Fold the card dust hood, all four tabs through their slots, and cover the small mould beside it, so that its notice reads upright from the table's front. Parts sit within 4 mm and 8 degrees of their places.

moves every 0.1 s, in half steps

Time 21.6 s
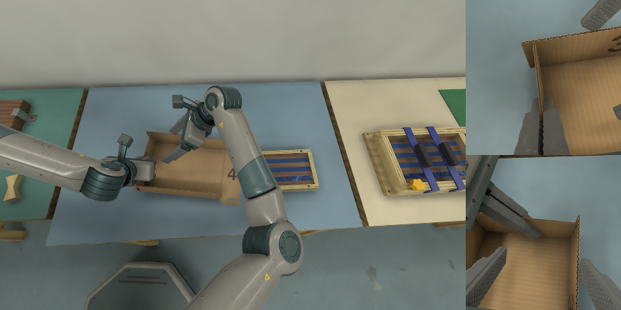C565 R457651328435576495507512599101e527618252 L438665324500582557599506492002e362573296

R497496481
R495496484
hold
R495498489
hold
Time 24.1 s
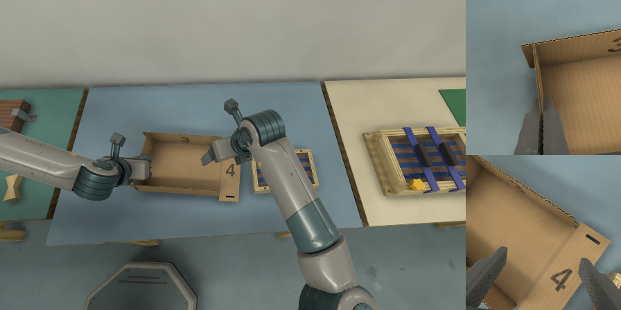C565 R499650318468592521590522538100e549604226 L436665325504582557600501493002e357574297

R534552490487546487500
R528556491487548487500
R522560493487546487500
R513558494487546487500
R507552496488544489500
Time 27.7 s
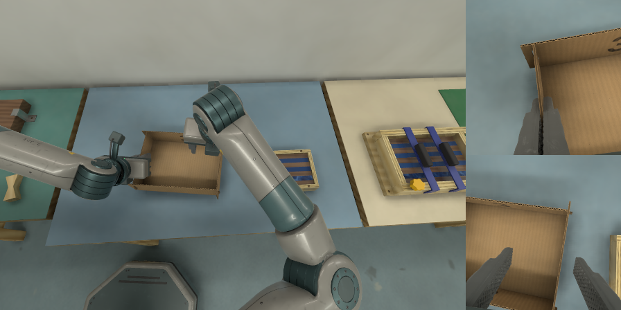C565 R493638318488597519599514494070e544602238 L436663325504582557600501493002e357573297

R565438501518490502464 L497452495492498495500e487466502
R579432504525486502500 L500442493486498493500e478462503
R584430505528484503500 L501436490475494488500
R583430506530482502500 L498438487465492482500
R576434507531482504500 L497442485458490480500
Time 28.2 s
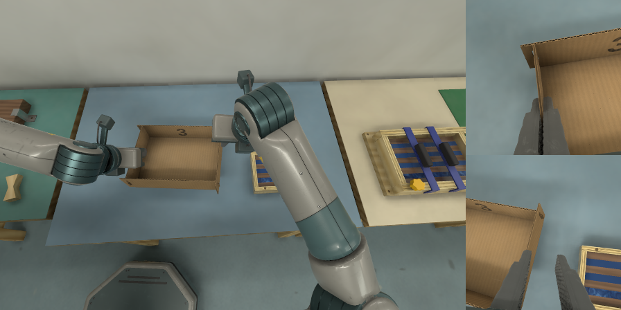C565 R508625319484593533599515505034e552595225 L436652324507588548600495496002e351566298

R568440508533482503500 L499446484455492479500
R560448508533482503500 L499448484455492479500
R554452510533482503500 L501450483455492479500
R548458512531482504500 L501452483455490479500
R539464513531482504500 L501456483455490479500
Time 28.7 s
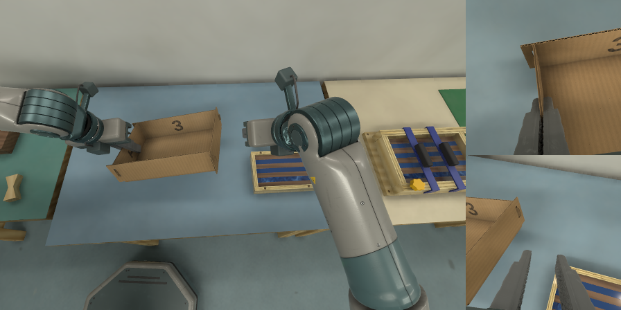C565 R521615321477583550597514521034e558588210 L437642321517597519598481506002e340567299

R532470513531482504500 L499460484455490479500
R525474512533482503500 L500462481455490479500
R516482513533482503500e507484467 L500466481457490478500e477532501
R510486515533482503500e506482462 L500468481457490478500e479534501
R501494516531482504500e505482468 L498472482457490478500
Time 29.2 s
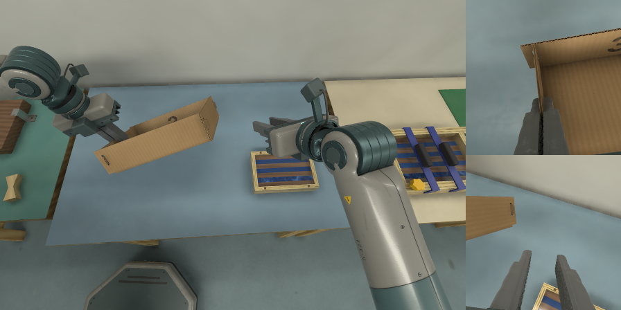C565 R526610324467570563592510537034e560583199 L437635317531595490594472520002e334572300

R497498517531482504500 L499472484454490477500
R488506518531482504500 L498476482454490477500
R480512518531482504500 L499478484455492479500
R474518519533482503500 L498482482455492479500
R467522519533482503500 L498486482455492479500
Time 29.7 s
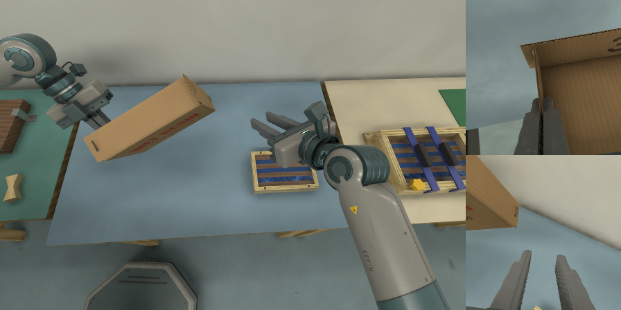C565 R524612328457555572587502550034e560580194 L437630315545582464588468536002e331582299

R461530521531482504500 L498488482455490479500
R452536522531482504500 L497492485455490479500
R445542522531482504500 L497494485455490479500
R438548522531482504500 L496498483455490479500
R429554523531482504500 L496500483457490478500
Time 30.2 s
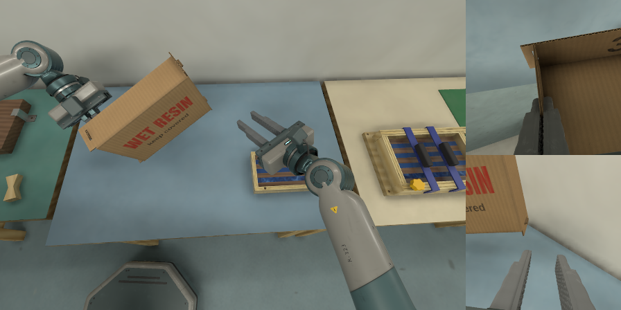C565 R515620333446537576579492560034e559591197 L437629312558559445580470552002e329595297

R424560523531482504500 L495504484457490478500
R422560523530484502500 L494506487460492479500e502562484
R425556520527486501500 L495508489463492484500
R436546515521488503500 L496506491471494485500
R452536510516492502500 L497504492479496490500
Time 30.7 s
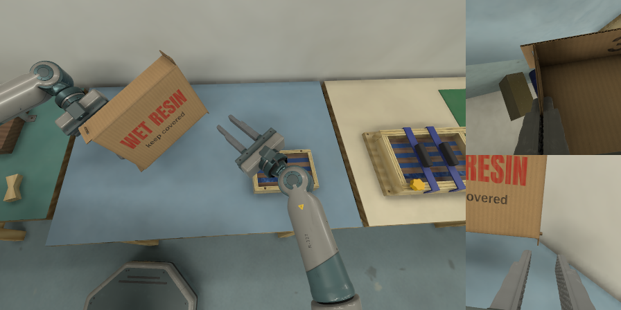C565 R500632338437522575572481566034e551617202 L436631310568535435573477564002e328607294

R470520505 L497502495488498493500
R484510501504498499500
hold
hold
hold
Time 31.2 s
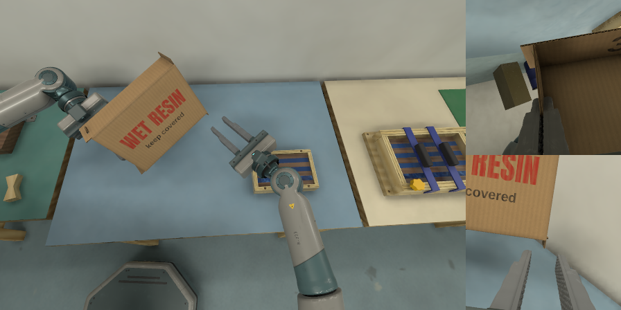C565 R496635339436518574571478567034e548623204 L436631309569529434572478566002e328610293

R488500508500500500492
R480504520
R465508537
R456512550500498500500
R448514556
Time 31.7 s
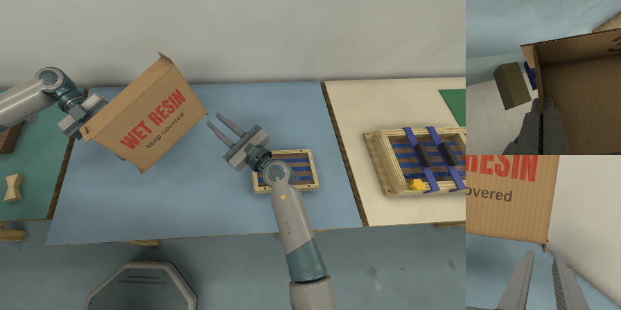C565 R491637346435518574571478567026e545625209 L436631309569529434572478566002e328610293

R448512556
R451510549500500500500
R459506539
R469504530
R478502521
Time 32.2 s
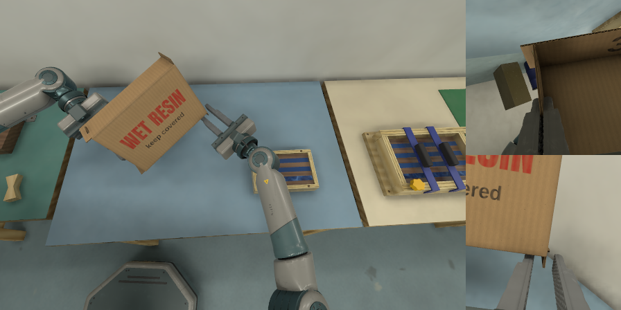C565 R483639355435518574570479568026e540629220 L436631309569529434572478566002e328610293

R486502512
R492498505
R496498501
hold
hold
R498498497500500500474
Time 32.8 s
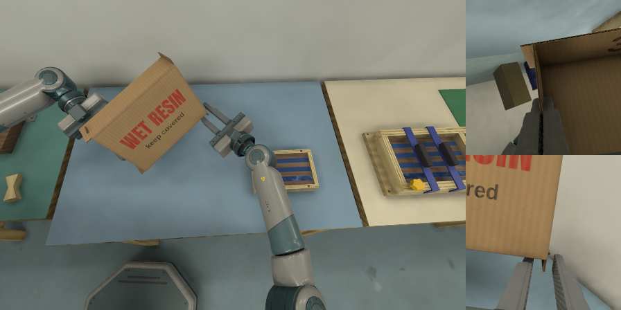C565 R482640356435518574571479568026e539629222 L436631309569529434572478566002e328610293

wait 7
R496496498
hold
hold
hold
L498498497500500500532
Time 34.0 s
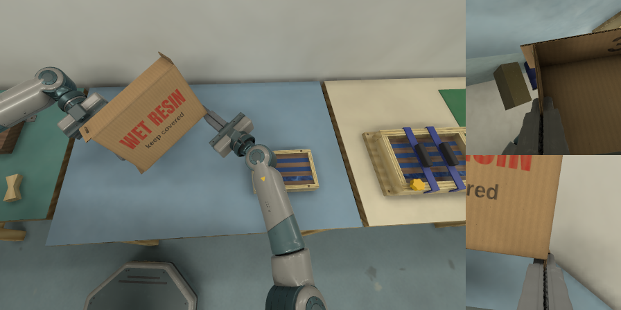C565 R482640356435518574570479568002e539629222 L436631309569529434572478566002e328610293

hold
hold
R499496498
L487494506
L470486524
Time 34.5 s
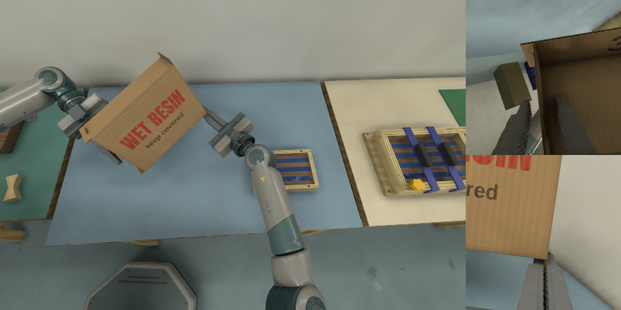C565 R482640356435518574570479568002e539629222 L435631310569529434572478566034e328610293

L446476545
L427468564
R503494491497502499500 L416464572
R514488477489506498500 L412462574
R529482457480512494500 L421466566
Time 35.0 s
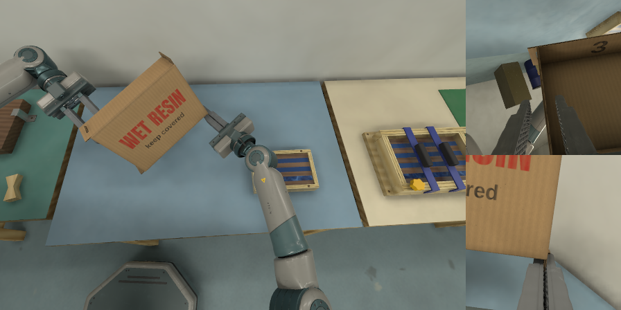C565 R483639355436521574572480567002e540628221 L421625324569529434572478566034e328604295

R544474436470518491500 L437470550
R557472420465520490500 L458480530500500500500
R566474411460522490500 L475488514
R572478410457522490500
R575482413457524490500
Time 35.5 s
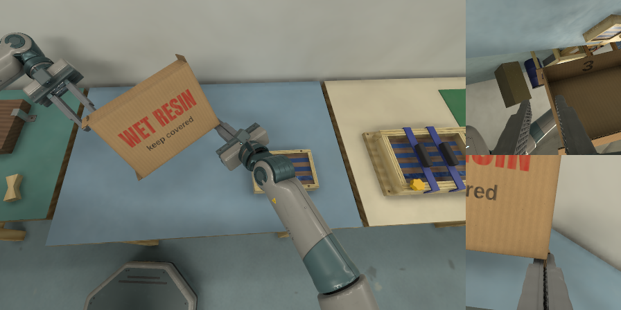C565 R495635339450544575580491559002e556599209 L414622330570529434572478566034e330599297

R577488414456526488500
R580492414456526488500
R583496415456526488500
R584500417457524490500
R585502418459524489500
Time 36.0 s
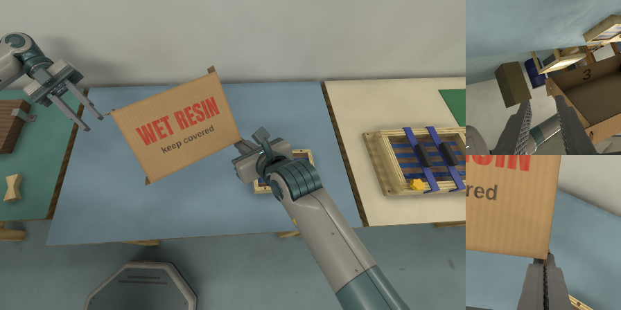C565 R512634322467568565589500545002e560583198 L414622330569529434572478566034e330599297

R589506420459524489500
R592512421458524487500
R595516422456524488500
R596518423456524488500
R598522424456524488500
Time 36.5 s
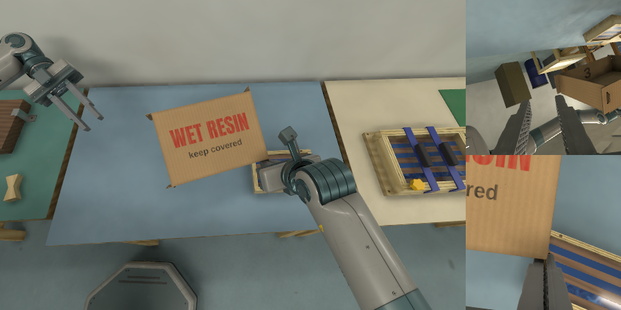C565 R531637306483587546596503529002e561576192 L414622330569529434572478566034e330599297

R601528424458526487500
R601532424458526487500
R599534428459524489500
R593534437462522489500
R580530448468518492500
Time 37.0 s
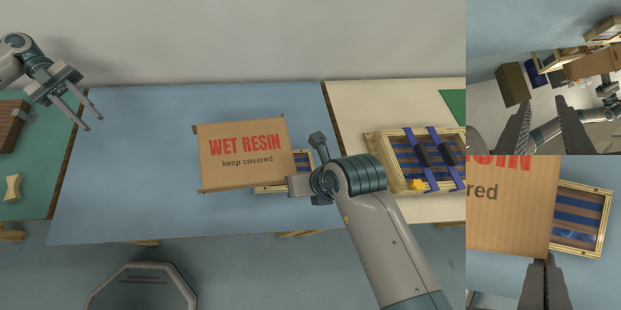C565 R552644292496598521599502511002e561576192 L414622330569529434572478566034e330599297

R562524460476514492500
R541516471484508494500
R521508484491504497500
hold
hold
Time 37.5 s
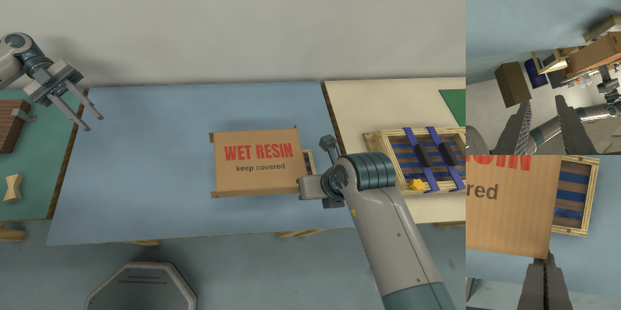C565 R559647287500599512600500506002e561578194 L414622330569529434572478566034e330599297

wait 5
L498498494
hold
hold
hold
R522498500
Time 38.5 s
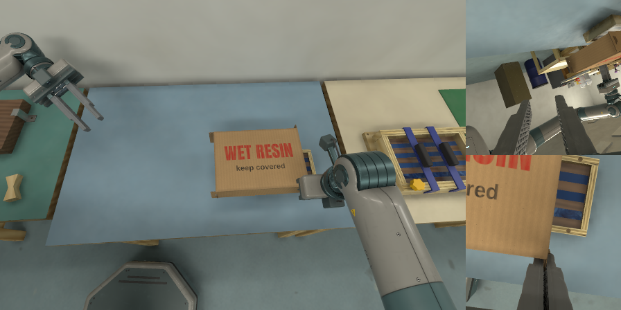C565 R559647287500599512600499506002e561578194 L414622330570529434572478566034e330599297

R549502502
R582510504
R599522505502502499500
R596538504
R583552503
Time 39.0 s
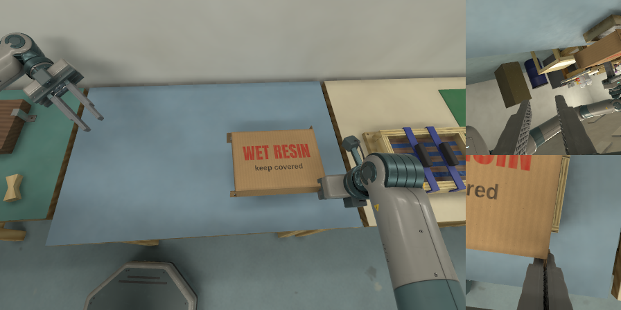C565 R574650288499599512600500505002e560580196 L414622330570529434572478566034e330599297

R559570502
R540580500e495526522
R522572500
R509552499
R502530499
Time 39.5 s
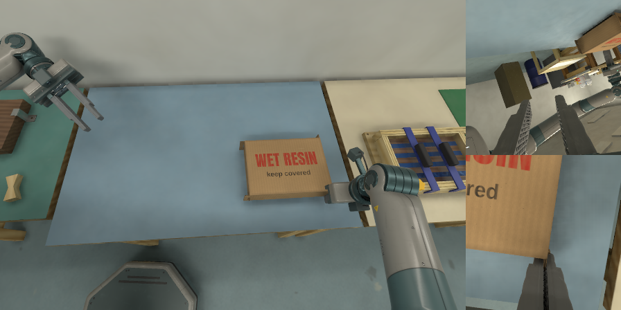C565 R583665289500599512600499505002e560584199 L414622330570529434572478566034e330599297

R496516498
R496508498
hold
hold
R499500498500500500522
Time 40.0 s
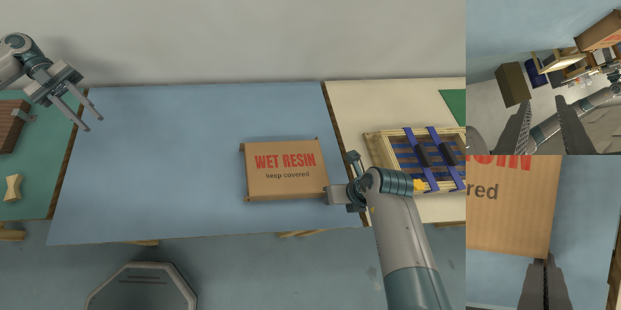C565 R583667289500599512600499505002e560585199 L414622329569529434572478566034e330599297

hold
hold
hold
R498492497
R497474495
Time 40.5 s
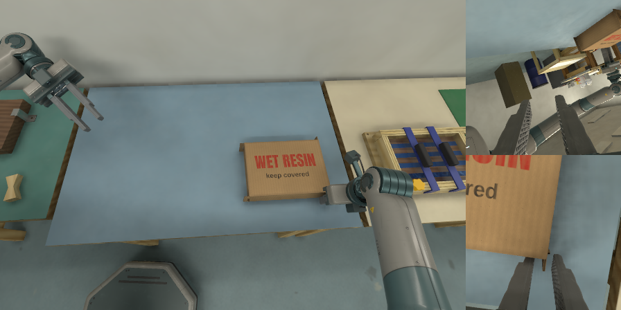C565 R583667289500599512600499505024e560585199 L414622330569529434572478566034e330599297

R497450492
R498416489
R497390485502500499516
R498372482
R497370481500500500510
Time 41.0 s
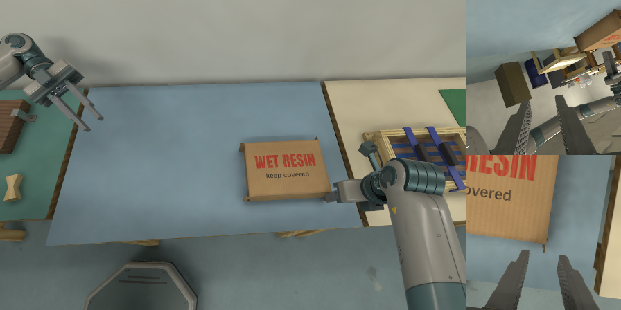C565 R583649287501599513600499505050e560579196 L414622329569529434572478566034e330599297

R497388485
R497416488
R497450492
hold
hold
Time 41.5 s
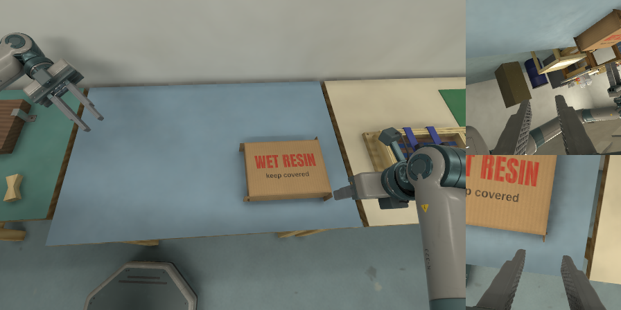C565 R583636285500599512600499505050e561576194 L414622329569529434572478566034e330599297

hold
hold
hold
hold
hold
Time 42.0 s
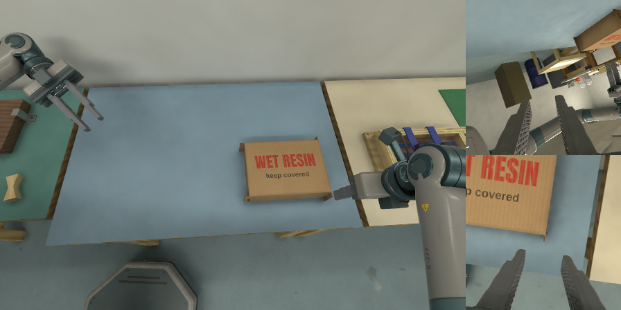C565 R583636285500599512600499505050e561576194 L414622330569529434572478566034e330599297

hold
hold
hold
hold
hold
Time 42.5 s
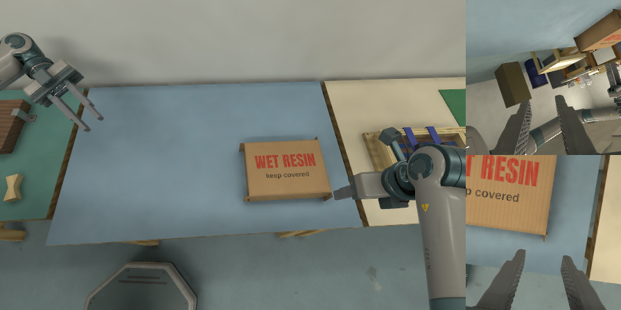C565 R583636285500599512600499505050e561576194 L414622330569529434572478566034e330599297

done
